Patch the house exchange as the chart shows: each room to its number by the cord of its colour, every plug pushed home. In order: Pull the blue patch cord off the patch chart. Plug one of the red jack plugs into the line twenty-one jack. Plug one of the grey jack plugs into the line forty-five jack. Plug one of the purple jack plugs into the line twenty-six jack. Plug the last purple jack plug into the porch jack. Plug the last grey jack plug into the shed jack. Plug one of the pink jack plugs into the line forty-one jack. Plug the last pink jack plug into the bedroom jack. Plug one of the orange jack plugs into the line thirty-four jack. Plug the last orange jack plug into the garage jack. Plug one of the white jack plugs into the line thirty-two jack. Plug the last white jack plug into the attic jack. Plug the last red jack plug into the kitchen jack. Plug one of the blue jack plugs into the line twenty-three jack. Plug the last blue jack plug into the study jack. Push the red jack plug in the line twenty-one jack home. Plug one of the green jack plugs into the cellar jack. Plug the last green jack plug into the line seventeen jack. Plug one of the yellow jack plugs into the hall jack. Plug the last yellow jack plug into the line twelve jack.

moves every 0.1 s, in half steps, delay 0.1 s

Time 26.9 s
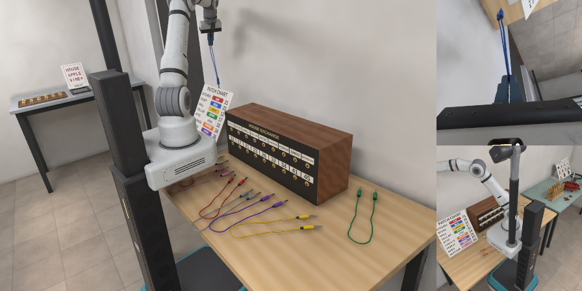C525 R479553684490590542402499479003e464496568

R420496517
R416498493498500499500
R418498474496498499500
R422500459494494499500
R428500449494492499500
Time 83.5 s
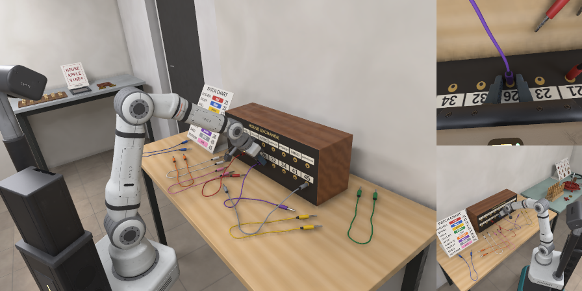C525 R531655522549581532446500584024e433563458

R488484493
R474468484
R457454473
R447448465500502498500
R454454453500512500500
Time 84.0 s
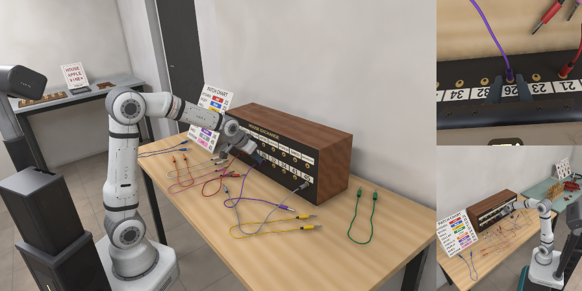C525 R526650519549581532446500584024e426561454

R470468443498524500500
R497488443498534500500
R516504447500538500500
R527510448500540500500
R527510448498540500500
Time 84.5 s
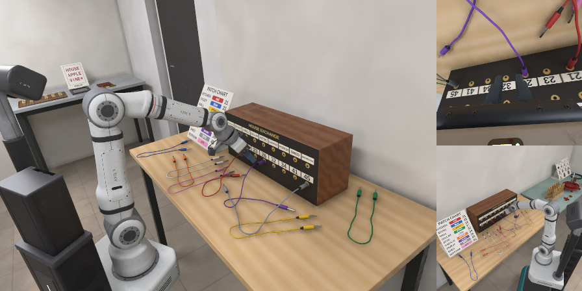C525 R522644504556581519469500595024e416559447

R525510451498540500500
R527512450500540500500
R525510451500540500500
R525508449500540500500
R525510449500540500500
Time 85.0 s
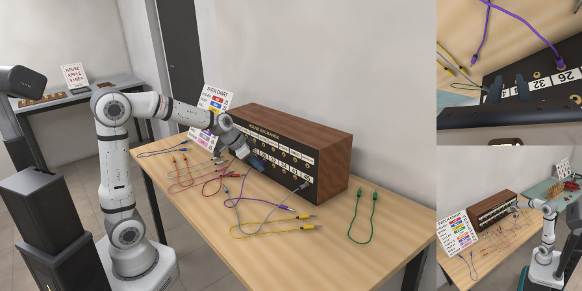C525 R529646491558581498504500600024e421560450

R525510451500540500500
R523510451498540500500
R525510451498540500500
R525510449500540500500
R525514451500540500500
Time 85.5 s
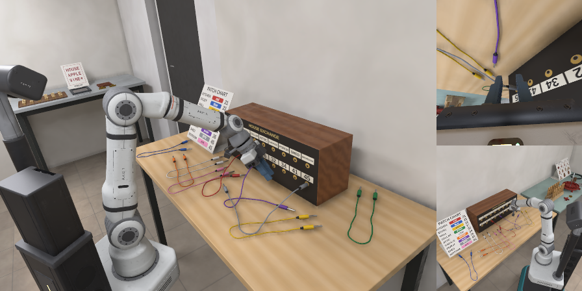C525 R536649478553582478539500592024e429562453

R526530455500536500500
R525548459500530500500
R518552471500518500500
R511544485
R503524495
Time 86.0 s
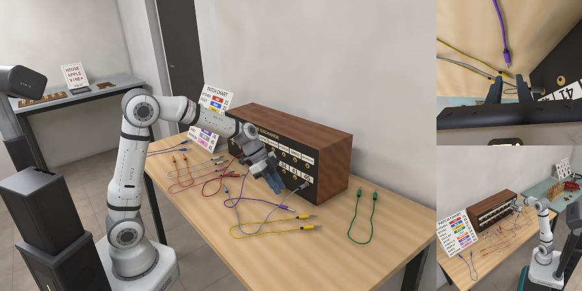C525 R542659468546582466560499580024e440565456

R500510500
hold
hold
R503512497498498500500
R505526497498496500500
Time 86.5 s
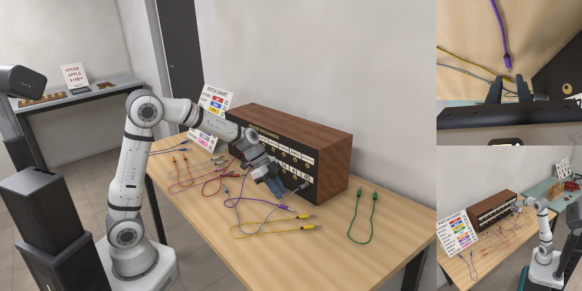C525 R542661468546582466560499580024e441566456

R507542494499494502500
R505546497500494500500
R503540497
R501530498
R500516498
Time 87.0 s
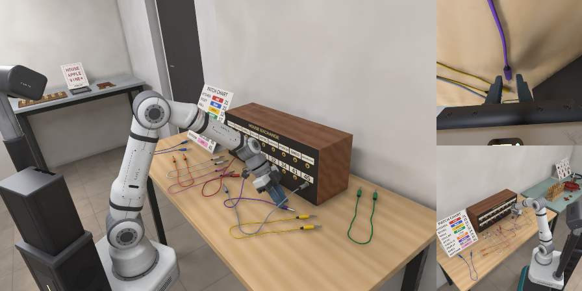C525 R543671467547582467557500582024e446568458

R500508498
hold
R500500500
R500500500500500500476
hold
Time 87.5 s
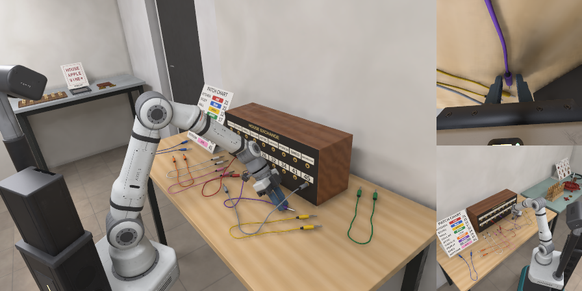C525 R543673467547582467557500582024e447568458

hold
hold
hold
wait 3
R500478500
R500454500
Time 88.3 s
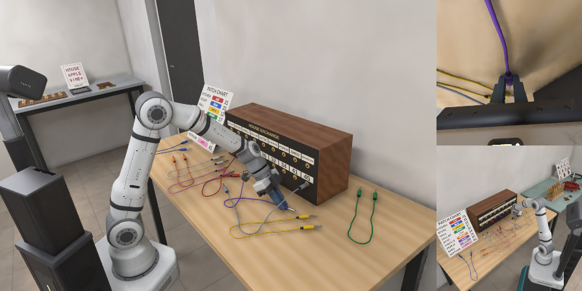C525 R543673467547582467557500582013e447568458

R500428500
R499416502500496500500
R496412507500488502500
R491418513500478502500
R488440517500470500500
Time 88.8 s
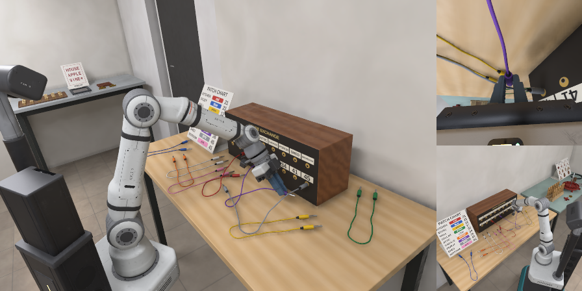C525 R542653468549582470552500585013e435563453

R486462520502464500500
R487476522502460500500
R485480522500460500500
R483478525500460500500
R485478524502462501500
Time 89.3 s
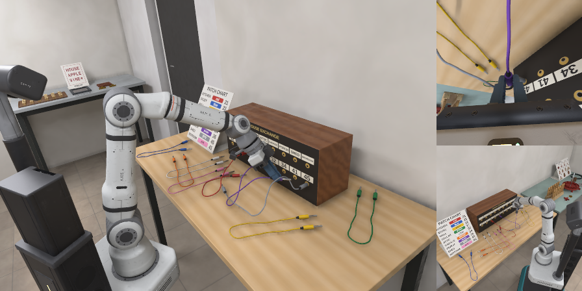C525 R539644473556582487522500598013e424560448

R487478524502462501500
R485480522502460500500
R483478523500460500500
R485478522500460500500
R485478524500460500500
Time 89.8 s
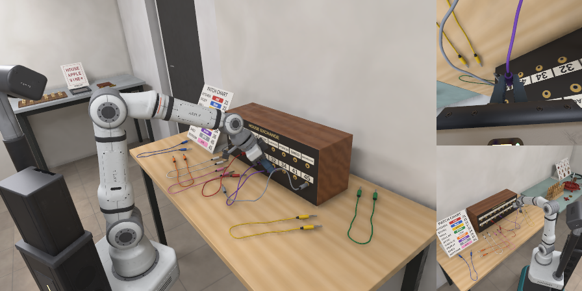C525 R534639479557582507487500599013e417559445

R485478524502460500500
R485478522502460501500
R490482525500462502500
R507494531500466500500
R526508539500472500500
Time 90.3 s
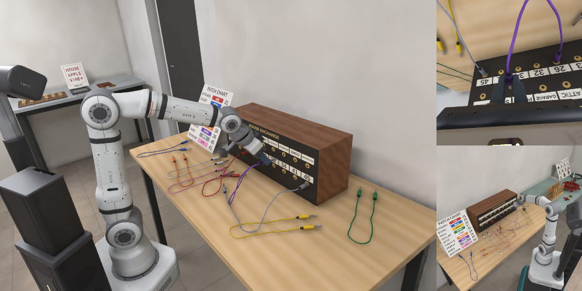C525 R531634485551582526455499589013e416559444

R535518535500482500500
R531520526
R518512514
hold
hold
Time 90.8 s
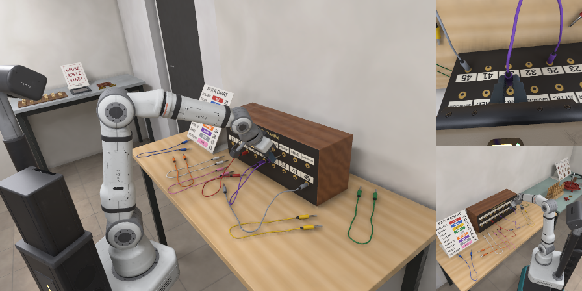C525 R538637492547582531445500584013e424560447

hold
hold
R506498501
R511496504
R516496506
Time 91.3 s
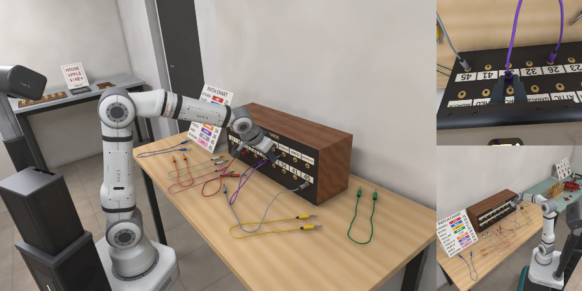C525 R539637492548582531446500584013e425561447

R519498510500500498500
R522500513
R524500515
R524498515
R526498514
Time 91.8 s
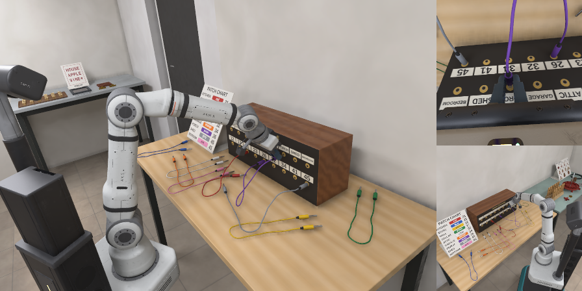C525 R544637495547582531446500584013e431562449

R526498516
R528498516
R528498516
R519498510
R504498501
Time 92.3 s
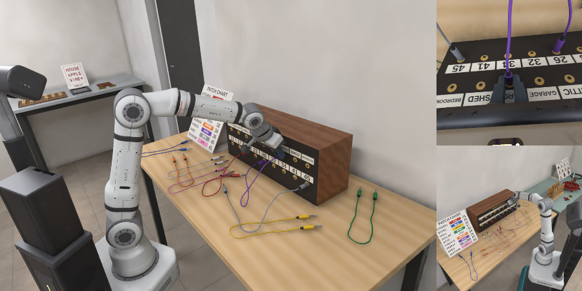C525 R547637497547583531445500584013e434563451

R497498497
R495498495
hold
hold
R495496497498500500511
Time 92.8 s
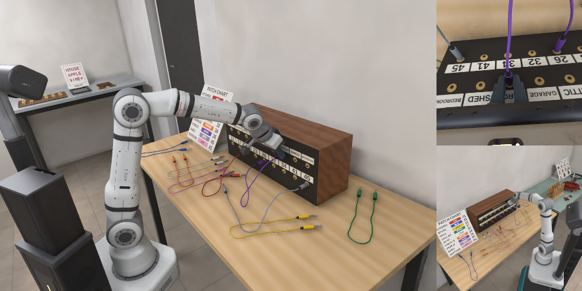C525 R547637497548582531445500584013e433562450

hold
hold
hold
R495494495
R483480490
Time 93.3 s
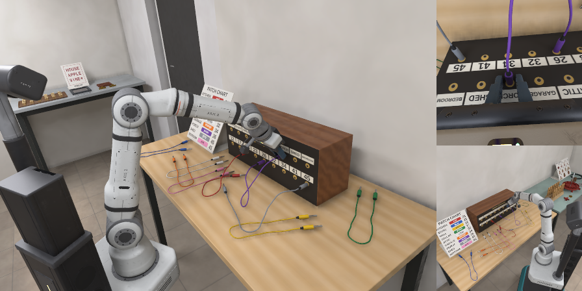C525 R546636497548582531445501584024e432562450

R466462479
R454450472
R441452469500496500500
R430464474500486502500
R429486486500476502500
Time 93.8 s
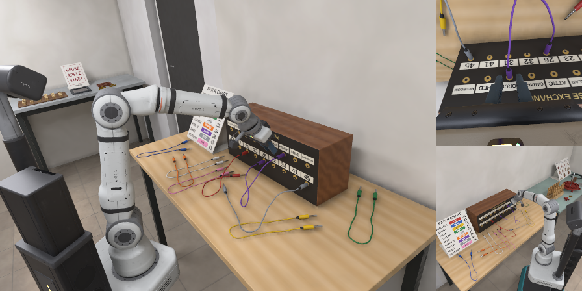C525 R533626490547582533442500582024e418559445

R440508500502468500500
R449524510502464500500
R452528514500462500500
R452528515500460500500
R452528514500462502500
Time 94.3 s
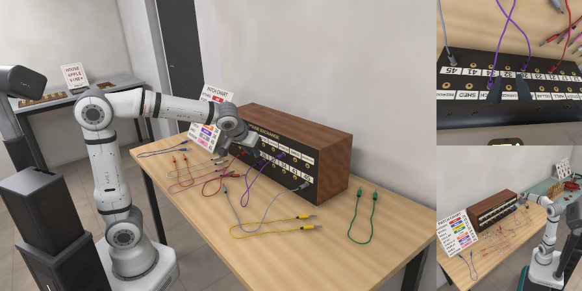C525 R520630491536582545422501562024e411559443

R452528514500462502500
R450528514500462500500
R452528514500462500500
R451528512500462500500
R451528512500462500500
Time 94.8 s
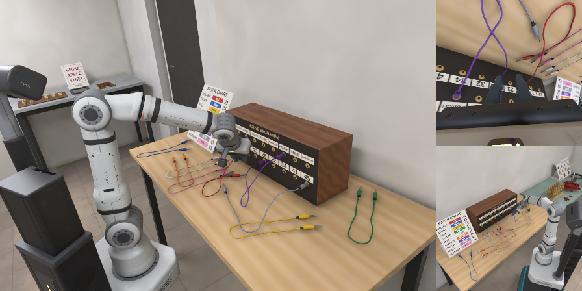C525 R506638495517582555404500529024e410559443

R451528512500462500500
R450530514500462502500
R452536514500462502500
R456552515500466500500
R467572516500474500500
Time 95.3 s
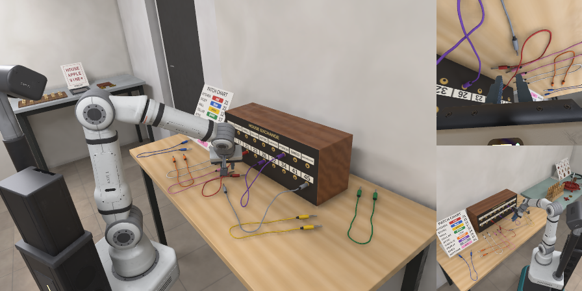C525 R494648498498582557400500496024e413559443

R479576515500484500500
R490562511
R497536505500498500500
hold
R500502500
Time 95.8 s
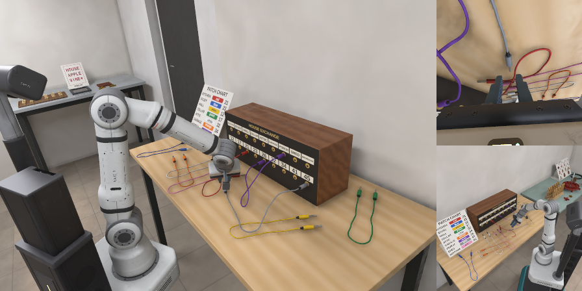C525 R491661500493582557401500488024e421560446

hold
hold
R499514502
R497528505
R497542507
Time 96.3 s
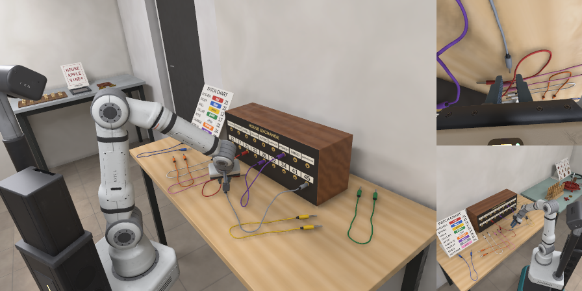C525 R491664501493582557401500489024e422560446

R497546507502498500500
R499542506
R500532502
R500516500
R500506500
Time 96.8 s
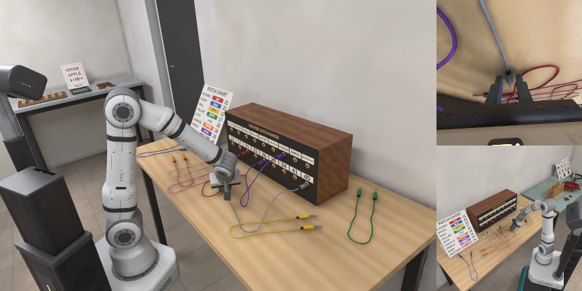C525 R490673502493582557401500488024e429561448

R500502500
hold
hold
R500500500500500500476
hold
hold
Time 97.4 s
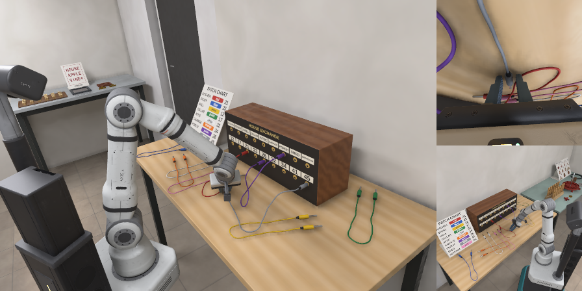C525 R490673502493582557401500488024e429561448

hold
hold
hold
hold
hold
R500478500
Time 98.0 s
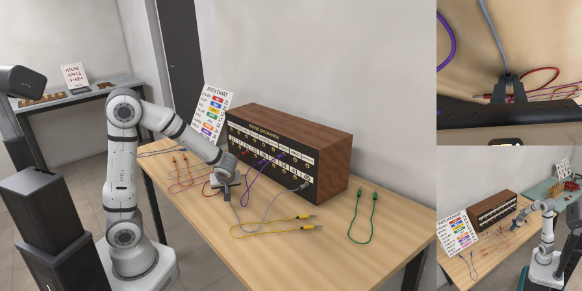C525 R490673502493582557401500488013e429561448

R500456500
R498432499
R500420500
R502410500
R505410497500504500500
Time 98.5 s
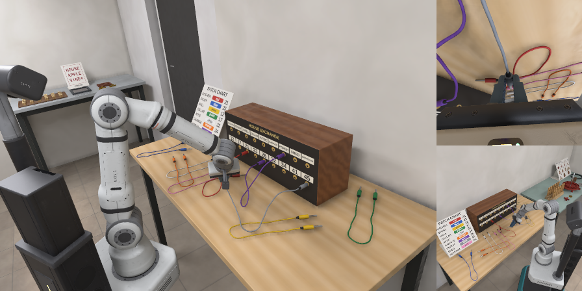C525 R490656502493582557401500488013e418559445

R516416490500512500500
R530424480500522500500
R545444473500530502500
R550462470500534500500
R554472469498536500500
